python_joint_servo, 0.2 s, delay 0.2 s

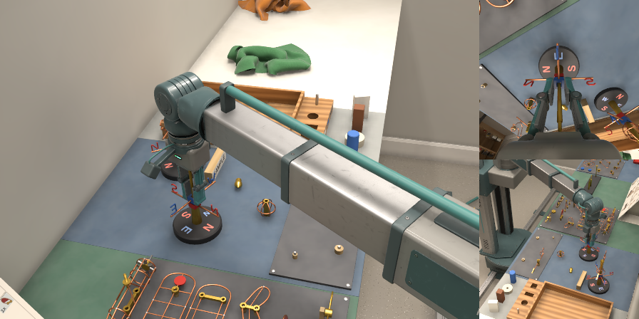R joints 31 91 162 162 0 -90 81, 723 -406 86, 1 0 -100, 93 -38 1, 17. Torso joints 618. Base. Camera 365 333 784, 26 -75 -61, -96 -29 -5
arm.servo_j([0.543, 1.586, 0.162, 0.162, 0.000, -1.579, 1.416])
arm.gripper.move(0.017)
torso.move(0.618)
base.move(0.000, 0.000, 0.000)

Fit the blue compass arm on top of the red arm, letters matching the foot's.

arm.servo_j([0.543, 1.583, 0.162, 0.162, 0.000, -1.578, 1.415])
arm.gripper.move(0.033)
